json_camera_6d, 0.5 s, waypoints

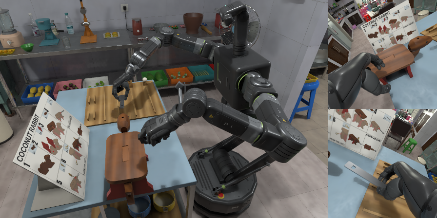R -225 -57 1169, 4 93 36, -98 10 -15, 14, tips 14 31 124, 23 61 125, 5 61 125, -10 43 56, -22 42 50. L -30 104 775, -8 64 76, 98 -9 17, 53, tips 15 -13 124, 24 -80 126, 6 -80 125, -10 -40 66, -21 -39 59. Base. Camera 772, -1 -81 -59
{"right": {"position": [-0.225, -0.057, 1.169], "rotation": [0.177, 0.344, -0.922, -0.983, 0.099, -0.152], "gripper": 0.014, "thumb": [0.014, 0.031, 0.124], "index": [0.023, 0.061, 0.125], "middle": [0.005, 0.061, 0.125], "ring": [-0.010, 0.043, 0.056], "little": [-0.022, 0.042, 0.050]}, "left": {"position": [-0.030, 0.104, 0.775], "rotation": [-0.176, -0.763, 0.622, 0.981, -0.085, 0.173], "gripper": 0.053, "thumb": [0.015, -0.013, 0.124], "index": [0.024, -0.080, 0.126], "middle": [0.006, -0.080, 0.125], "ring": [-0.010, -0.040, 0.066], "little": [-0.021, -0.039, 0.059]}, "base": [0.000, 0.000, 0.000]}

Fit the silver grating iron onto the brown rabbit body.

{"right": {"position": [-0.229, -0.058, 1.207], "rotation": [0.154, 0.069, -0.986, -0.985, 0.096, -0.147], "gripper": 0.001, "thumb": [0.016, 0.055, 0.115], "index": [0.022, 0.050, 0.121], "middle": [0.005, 0.048, 0.120], "ring": [-0.010, 0.043, 0.056], "little": [-0.022, 0.042, 0.050]}, "left": {"position": [-0.071, 0.202, 0.697], "rotation": [-0.171, -0.854, 0.490, 0.981, -0.103, 0.163], "gripper": 0.050, "thumb": [0.015, -0.015, 0.124], "index": [0.023, -0.079, 0.126], "middle": [0.006, -0.080, 0.125], "ring": [-0.010, -0.040, 0.066], "little": [-0.021, -0.040, 0.060]}, "base": [0.000, 0.000, 0.000]}
